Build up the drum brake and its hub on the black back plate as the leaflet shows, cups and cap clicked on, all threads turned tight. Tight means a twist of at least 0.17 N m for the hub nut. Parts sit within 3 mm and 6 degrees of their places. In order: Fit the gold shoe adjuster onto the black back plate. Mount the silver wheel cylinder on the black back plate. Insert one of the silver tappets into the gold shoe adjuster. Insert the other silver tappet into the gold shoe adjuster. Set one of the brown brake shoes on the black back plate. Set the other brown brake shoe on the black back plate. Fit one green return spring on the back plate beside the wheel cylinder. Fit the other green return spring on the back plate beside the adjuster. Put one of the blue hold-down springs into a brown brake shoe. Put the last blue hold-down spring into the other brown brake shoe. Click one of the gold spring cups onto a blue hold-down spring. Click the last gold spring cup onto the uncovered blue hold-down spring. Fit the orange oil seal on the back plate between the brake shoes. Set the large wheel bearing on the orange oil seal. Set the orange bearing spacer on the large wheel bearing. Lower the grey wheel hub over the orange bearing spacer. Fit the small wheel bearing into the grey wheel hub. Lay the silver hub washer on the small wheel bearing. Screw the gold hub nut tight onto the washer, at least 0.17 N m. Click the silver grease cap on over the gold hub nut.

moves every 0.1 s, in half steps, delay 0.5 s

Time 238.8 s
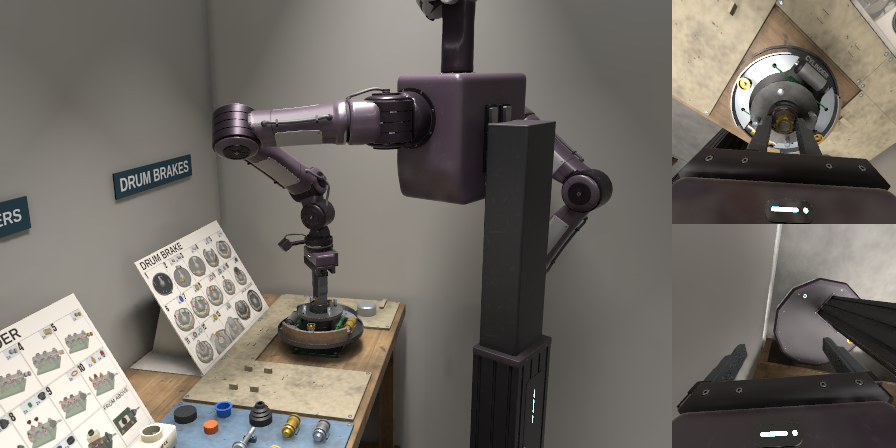C514 R612697625501600501503501400110e646566590 L488633595500600499450500586034e450525545

L503500501500394500500
L503498501500394500500e502508496
L502498499498394501500
L502498499499394503500
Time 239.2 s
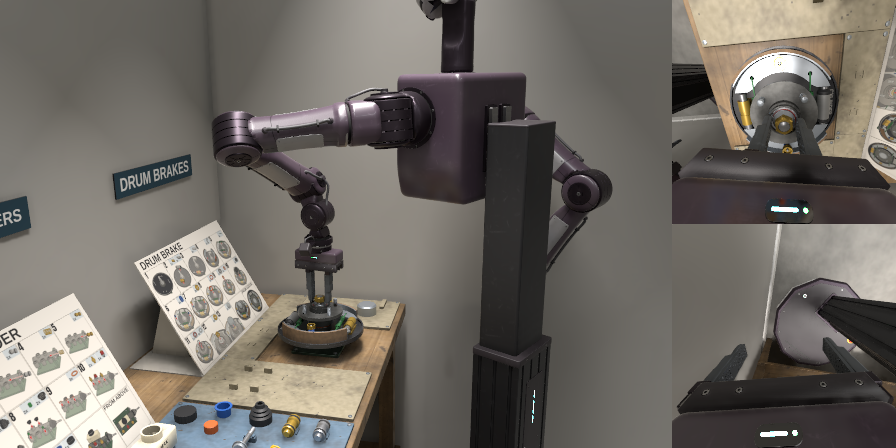C514 R612697625501600501503501400110e646566591 L487633595500600499402500522034e451528542

L502500499501394502500
L503500501500394500500
L503500501500394500500e501504497
L502498499500396500500
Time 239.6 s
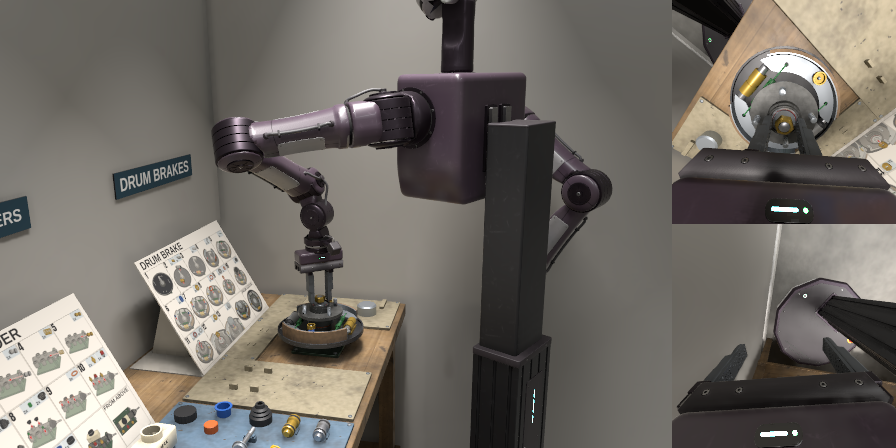C514 R612697625501600501503501400110e646566591 L487633595501600499412500453034e451530541

L503498501500394500500
L504500500500394500500
L502500499500394500500
L502498499500394500500
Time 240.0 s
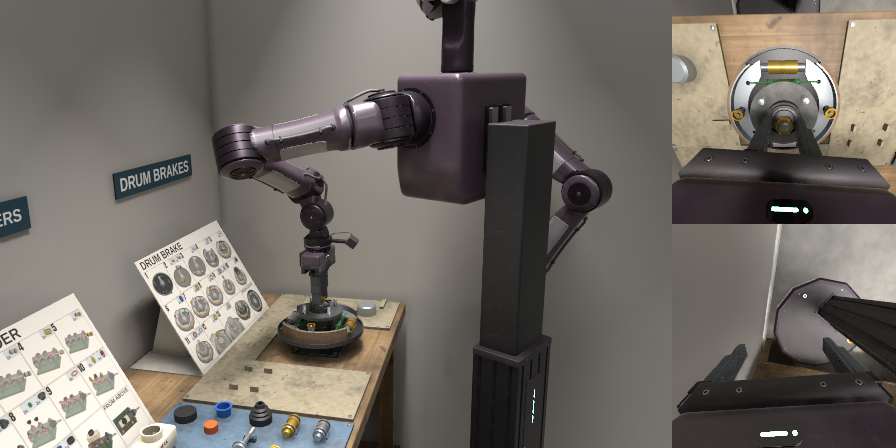C514 R612697625501600501503501400110e646566590 L487633595501600500474500403034e452533538

L502498499498394501500e500504500
L502498499498394501500
L503500501500396500500
L504500500500406500500
